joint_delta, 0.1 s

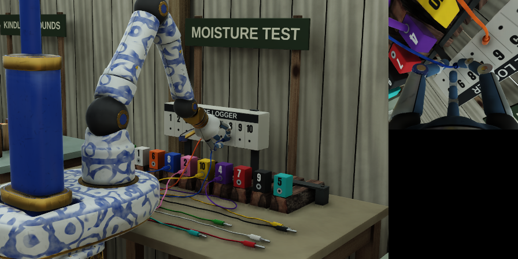R joints -8 28 -4 131 -3 -35 -6, 607 45 978, 83 8 -55, 53 22 82, 20, tips 0 -18 147, 16 9 147, -15 9 147. Torso joints 564. Base. Camera -926 -1126 1364, 75 63 -18, 65 -76 1

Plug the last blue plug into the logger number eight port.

R493503496503514488494496t500504500i497498500m502499500
